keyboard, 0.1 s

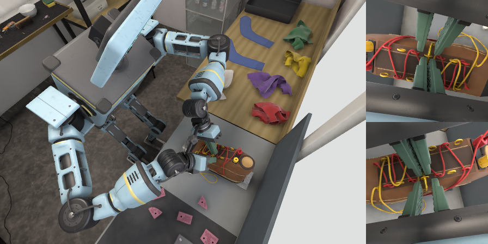R 83 738 243, 71 65 27, 69 -59 -42, 17. L 96 733 275, 37 79 -49, -69 58 43, 3. Base. Camera 876, -4 87 49, 100 4 0

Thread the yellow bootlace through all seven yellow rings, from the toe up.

R> r1 L> x3
